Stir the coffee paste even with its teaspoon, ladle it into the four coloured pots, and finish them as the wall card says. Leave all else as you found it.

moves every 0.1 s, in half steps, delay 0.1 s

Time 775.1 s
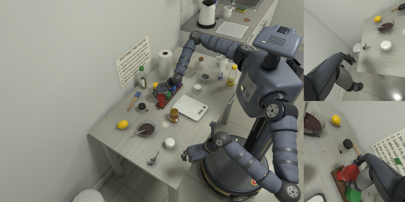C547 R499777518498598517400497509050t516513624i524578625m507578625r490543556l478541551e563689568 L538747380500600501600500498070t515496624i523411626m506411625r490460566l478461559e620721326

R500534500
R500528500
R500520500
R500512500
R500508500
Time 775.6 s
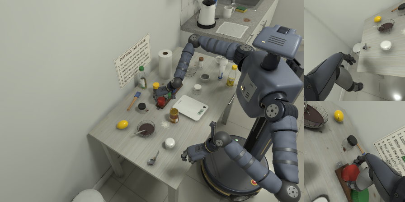C547 R499784518498598517400497509050t516513624i524578625m507578625r490543556l478541551e561694566 L538747380500600501600500498070t515496624i523411626m506411625r490460566l478461559e620721326

hold
R500502500
hold
hold
hold
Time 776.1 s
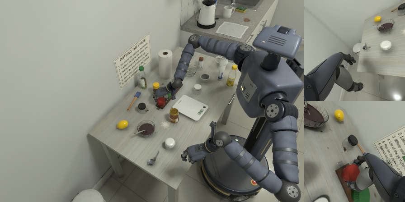C547 R499785518498598517400496509050t516513624i524578625m507578625r490543556l478541551e561694566 L538747380500600501600500498070t515496624i523411626m506411625r490460566l478461559e620721326

Rt500519498i498491499m500492499
Rt501500500i500499500m500499500
Rt500499500i500502500m500501500
Rt500498500i500503500m500503500
R502502501t500497500i500504500m500504500
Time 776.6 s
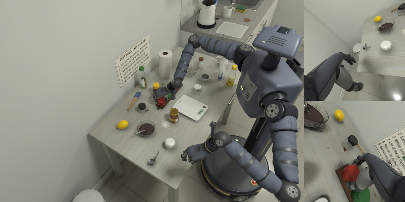C547 R499785518498598517400496509054t516511624i524580625m507580625r490543556l478541551e561694566 L538747380500600501600500498070t515496624i523411626m506411625r490460566l478461559e620721326

Rt500493499i500507500m500508500r500499502l500499501
Rt500492500i500508500m500509500r500498506l501497503
Rt500495500m500505500r500499504l501498505
Rt499499500r500499503l500499503
Rr500499505l500500502
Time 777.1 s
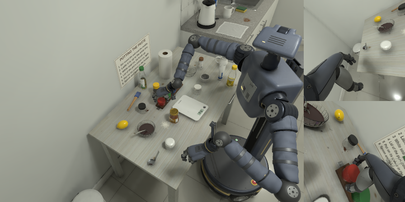C547 R499785518498598517400496509071t516503624i524589625m507589625r490541560l479539555e561694566 L538747380500600501600500498070t515496624i523411626m506411625r490460566l478461559e620721326

R500496500l500500502
R500490500t500501500r500501503
R502478501r500500502l501500502
R504464501
R514450501498496499500l500500502e516470519 Le500500500
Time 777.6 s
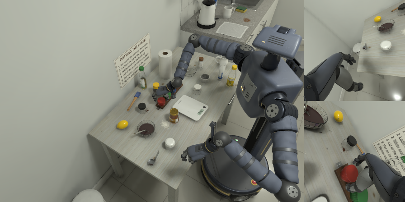C547 R499782518498598517400496509070t515504624i524589625m507589625r490540566l479539558e561693567 L538747380500600501600500498070t515496624i523411626m506411625r490460566l478461559e620721326

R529440501496492499500e530462534
R545432506493488500500
R561428507490486497500
R570428509488482496500 L502500501
R571426507488480496500
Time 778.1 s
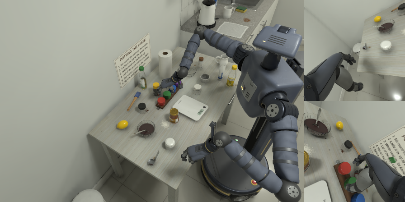C547 R510765519497599511400498499070t515504624i524589625m507589625r490540566l478539559e571685577 L538747380500600501600500498070t515496624i523411626m506411625r490460566l478461559e620720326

R569430508488482496500
R563438506489484495500
R548452505491488496500
R530468502494492498500
R516484502497494498500
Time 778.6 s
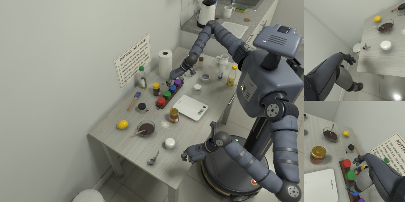C547 R526749520499600501401499485070t515504624i524589625m507589625r490540566l478539559e592684590 L538747380500600501600500498070t515496624i523411626m506411625r490460566l478461559e620720326

R506494499
hold
R500500500
hold
hold
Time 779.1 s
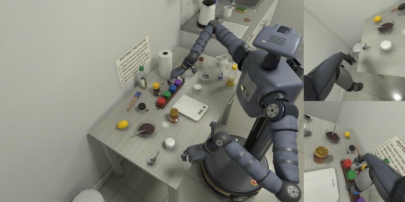C547 R527748520500600500401500483070t515504624i524589625m507589625r490540566l478539559e595684591 L538747380500600501600500498070t515496624i523411626m506411625r490460566l478461559e620720326

hold
hold
hold
hold
hold
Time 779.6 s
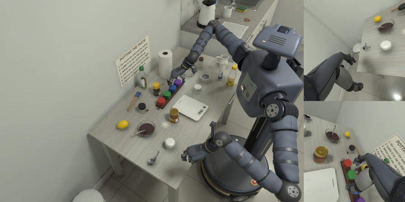C547 R527748520500600500401500483070t515504624i524589625m507589625r490540566l478539559e595684591 L538747380500600501600500498070t515496624i523411626m506411625r490460566l478461559e620720326

hold
hold
hold
hold
hold
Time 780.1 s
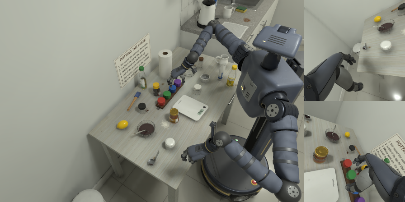C547 R527748520500600500401500483070t515504624i524589625m507589625r490540566l478539559e595684591 L538747380500600501600500498070t515496624i523411626m506411625r490460566l478461559e620720326

hold
hold
hold
hold
hold
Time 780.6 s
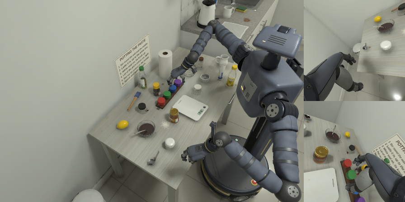C547 R527748520500600500401500483070t515504624i524589625m507589625r490540566l478539559e595684591 L538747380500600501600500498070t515496624i523411626m506411625r490460566l478461559e620720326

done
